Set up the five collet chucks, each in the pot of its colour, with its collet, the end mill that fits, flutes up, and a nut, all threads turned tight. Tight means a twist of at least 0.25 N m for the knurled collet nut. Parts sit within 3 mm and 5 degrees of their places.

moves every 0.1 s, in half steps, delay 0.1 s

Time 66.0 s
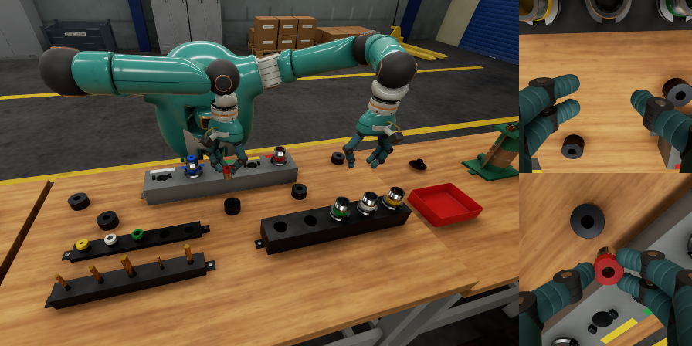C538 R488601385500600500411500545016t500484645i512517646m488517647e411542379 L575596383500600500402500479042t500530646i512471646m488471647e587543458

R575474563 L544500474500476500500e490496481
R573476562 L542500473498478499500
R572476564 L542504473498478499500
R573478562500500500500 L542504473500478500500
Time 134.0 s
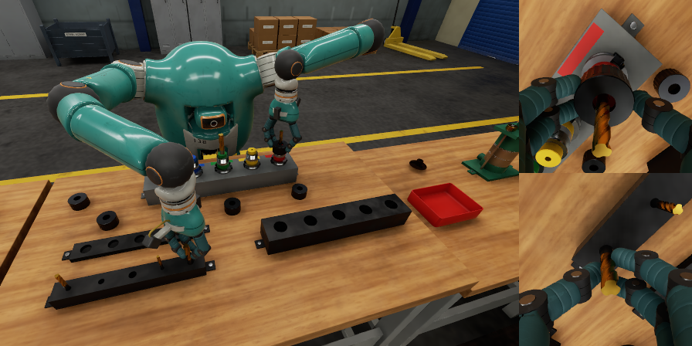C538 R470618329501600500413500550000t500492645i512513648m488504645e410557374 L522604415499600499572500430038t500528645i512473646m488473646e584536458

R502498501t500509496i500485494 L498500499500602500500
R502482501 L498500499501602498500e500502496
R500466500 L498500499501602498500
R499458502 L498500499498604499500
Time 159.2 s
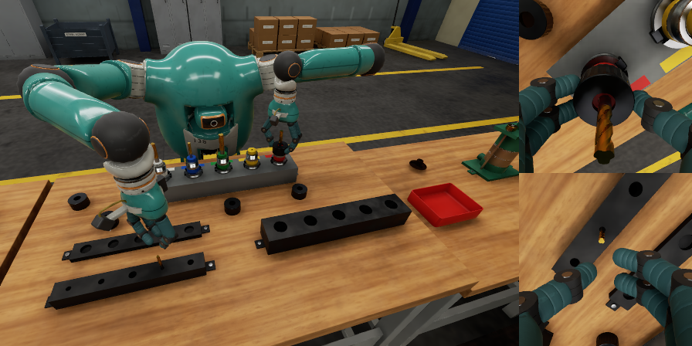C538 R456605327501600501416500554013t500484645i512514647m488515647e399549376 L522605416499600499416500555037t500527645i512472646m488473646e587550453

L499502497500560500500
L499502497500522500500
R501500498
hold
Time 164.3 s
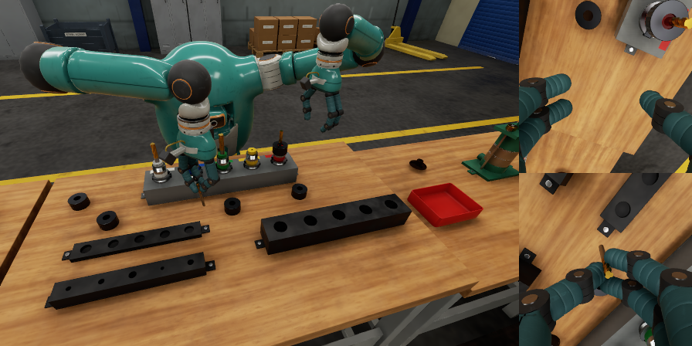C538 R474594360497600500416498554000t500494645i512507647m488502644e404539379 L547579408499600499442500581056t500537645i512464646m488465646e590546464

R548474587501496503500e542476514 L557496481501486498500
R550476588501494503500e547474518 L556496483501486498500
R550476588501494503500 L554498482500486500500
R550474588501494503500 L551500483500486500500
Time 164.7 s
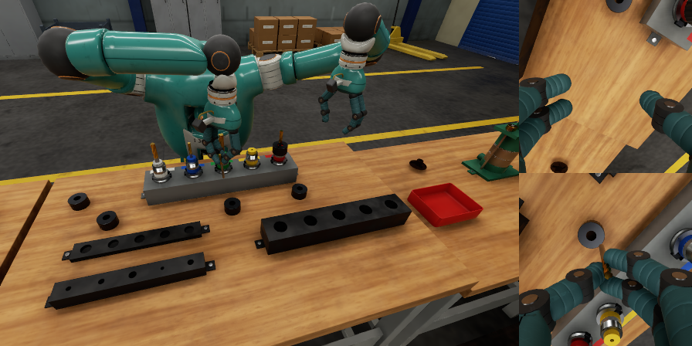C538 R485588380495600500414496551000t500493645i512507647m488502644e413533383 L559578404500600499433500574056t500537645i512464646m488465646e591546467

R548478587501494503500 L549502484501486498500
R548482587499494502500 L544504485500488500500
R546486582 L535508488498490499500
R541490573502496501500 L525510490498492499500
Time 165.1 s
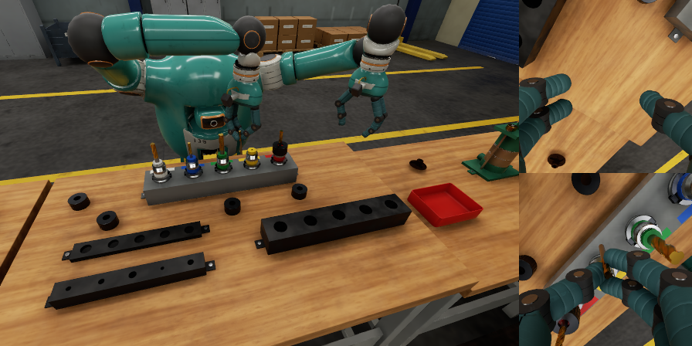C538 R496583399493600499412494547000t500493645i512507647m488502644e426528389 L570578400499600500425500567056t500537645i512464646m488465646e591547467

R529500552502496501500 L518510492500494500500
R518508532 L515510495500496500500
R509508516 L508508497
hold
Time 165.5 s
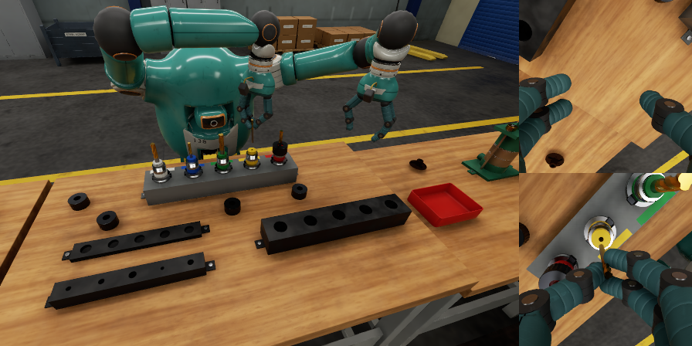C538 R503583412492600499411493545000t500493645i512507647m488502644e435527393 L575581399499600499422500563056t500537645i512464646m488465646e592548467

hold
hold
R497510490499498504500
R495518485497498507500
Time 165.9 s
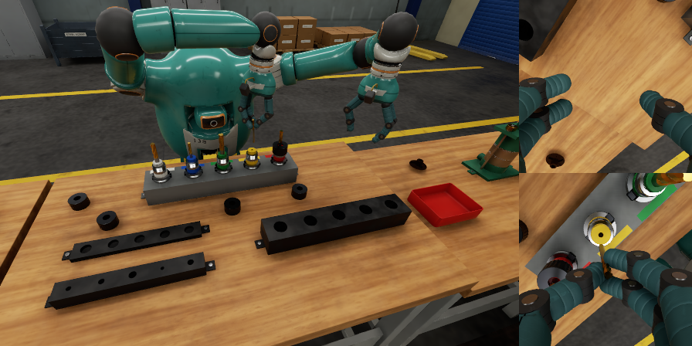C538 R503584412492600499411493545000t500493645i512507647m488502644e435527393 L576581399499600499422500563056t500537645i512464646m488465646e592548467

R497520490497500507500
R500518496
hold
hold
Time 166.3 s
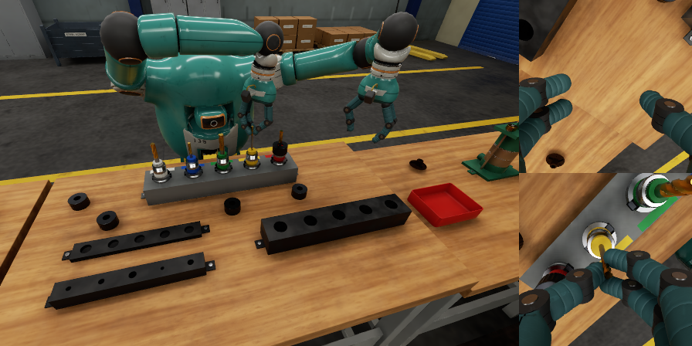C538 R502588410488599498411490545000t500493645i512507647m488502644e437529393 L576581399499600499422500563056t500537645i512464646m488465646e592548467

R500500500
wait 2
R499502502
R500502504
R500502504
R501502503
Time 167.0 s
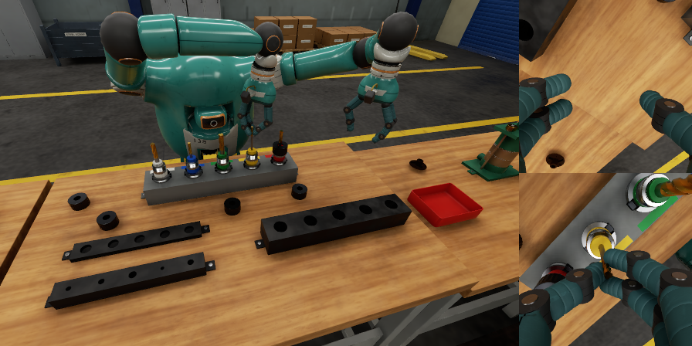C538 R502588411488599498411490545000t500493645i512507647m488502644e437529393 L576581399499600499422500563056t500537645i512464646m488465646e592548467

R500504500
R500506500
R500506500
R500504500
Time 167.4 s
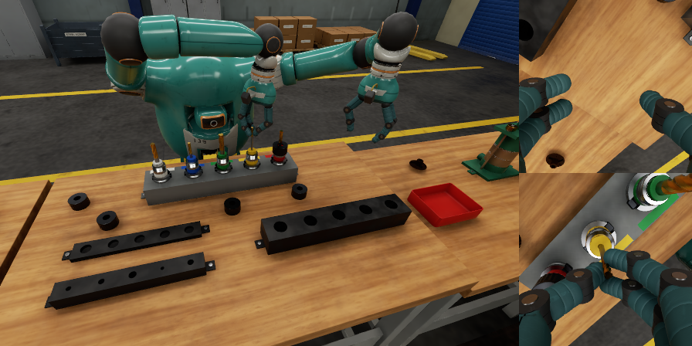C538 R502589411488599498411490545000t500493645i512507647m488502644e437529393 L576581399499600499422500563056t500537645i512464646m488465646e592548467

R500502500
hold
hold
R500510500503500499500
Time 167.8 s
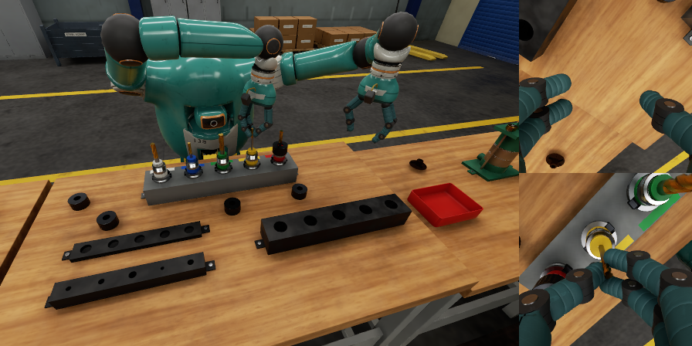C538 R502590411488599498411490545000t500493645i512507647m488502644e437529393 L576581399499600499422500563056t500537645i512464646m488465646e592548467

R501522498
R499526497
R500524500
R500520500e501504498
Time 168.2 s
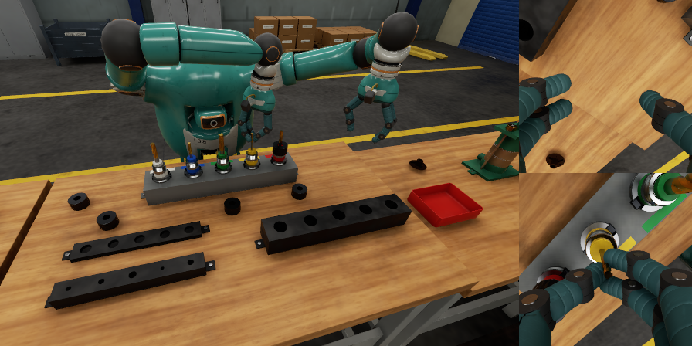C538 R502594411489599499411490545000t500493645i512507647m488502644e437531391 L576581399499600499422500563056t500537645i512464646m488465646e592548467

R500516500
R500508500
hold
hold
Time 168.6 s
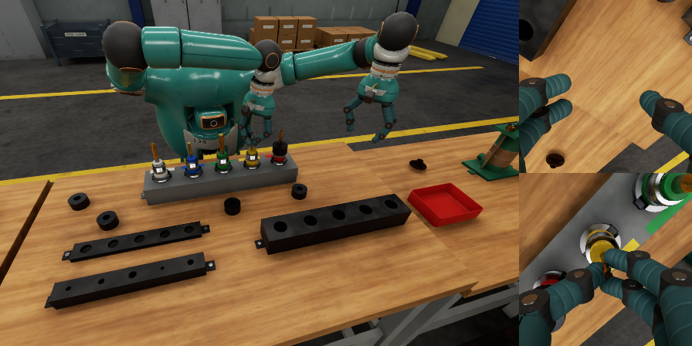C538 R502597411489599499411490545000t500493645i512507647m488502644e438532391 L576581399499600499422500563056t500537645i512464646m488465646e592549467

Rt500506498i500490496m500497499 L485504499500492500500t500499500i500501500
R500498500t500502500i500497499m500499500 L470512495501482498500i500500501e496492494
Rt500499500i500501500m500501500 L455526494501474498500i500500501e495494490
Rt500498500i500502500m500502500 L447538493500470500500i500499500e499506487
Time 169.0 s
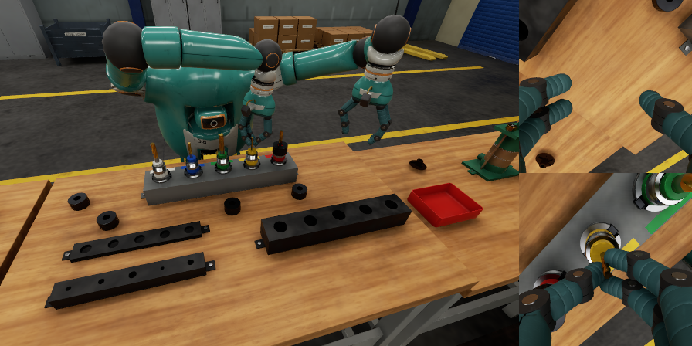C538 R502597411489599499411490545000t500493645i512508647m488502645e438532391 L571583398500600499417501555055t500537645i512464647m488465646e591548467

Rt500497499i500503499m500504499 L447546493500468500500i500500499
R500498500t500496499i500504499m500505500 L448548491500466500500
R500480500t500487500i500512499m500514501 L449550493499466502500
R498458499500496500500t500480501i500519500m500522502 L449550493499466502500
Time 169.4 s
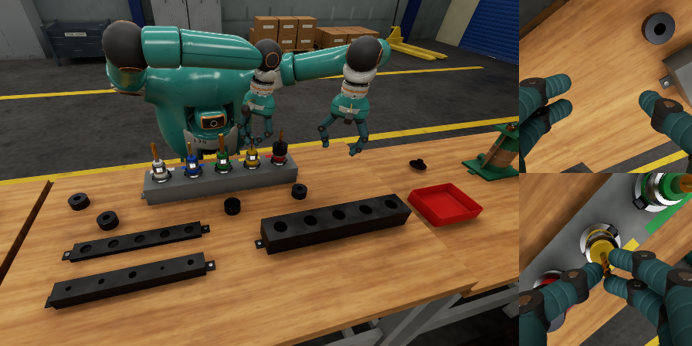C538 R502596411488599499411490545004t500489644i512512646m488507644e437532391 L559593396500600500406500533055t500536645i512464646m488465646e591550463

R492442499500488500500t500477501i500522500m500526502 L449550493500466500500
R481438495501478498500 L452550492500468500500
R456442487501470498500 L452552492500468500500
R430450482501466498500m500505500 L453554493499466502500
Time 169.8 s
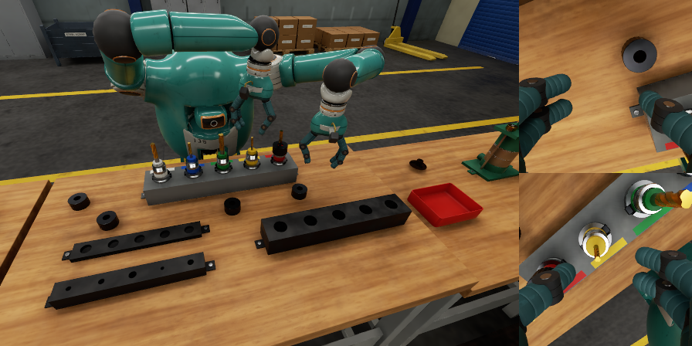C538 R499583410490599498406491533051t500465646i512533647m488532647e434528392 L548604395500600500400500508055t500536645i512464646m488465646e590553457

R412462477501464498500 L455552494499466502500e492512471
R407474475502464501500 L460550493500470500500e491510473
R404482476502464501500e402504482 L470542495500476500500
R406490477503466499500e401510486 L484532498500482500500
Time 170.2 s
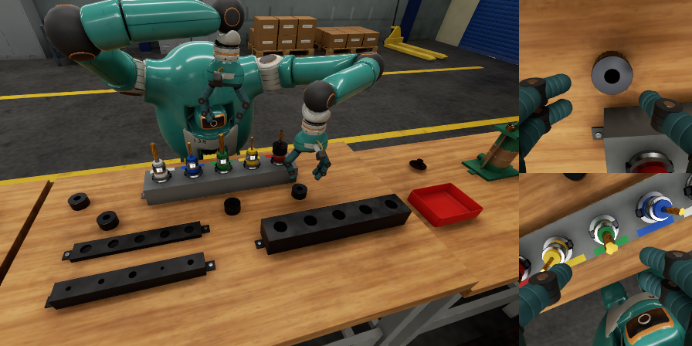C538 R480576405492600496400493506055t500463646i512535646m488535646e416526387 L539616393499600500401499485055t500536645i512464646m488465646e588556451

R404492476503466499500e399516489 L494516500
R405498474502464501500e401522495
R405502474502464501500
R402504476502464501500 L500500500
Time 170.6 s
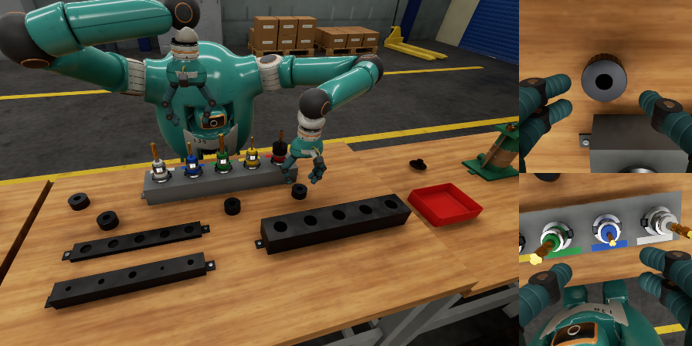C538 R459575399495600495402494479055t500463646i512535646m488535646e393529385 L537619393499600500402499479055t500536645i512464646m488465646e587557449

R402506476502464501500
R405510474502464501500
R407514475503464499500e398532538
R407518475503464499500e400530550
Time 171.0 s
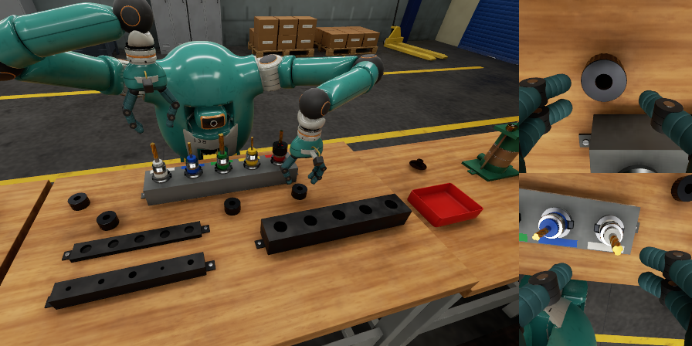C538 R437576393497600495412495453055t500463646i512535646m488535646e370537388 L537619393499600500402499479055t500536645i512464646m488465646e587557449

R407520475502464501500e406530556
R407524475502464501500
R409528476502464501500
R409532476502462501500
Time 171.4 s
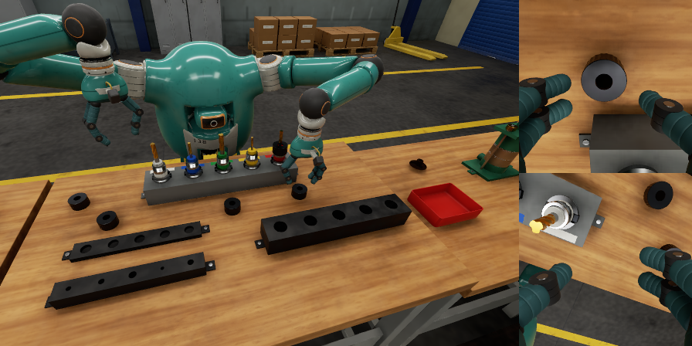C538 R414582387500600496430497429055t500463646i512535646m488535646e344545405 L537619393499600500402499479055t500536645i512464646m488465646e587557449

R412536477502462501500
R414544478502464501500
R419550478502464501500
R422556479502462501500
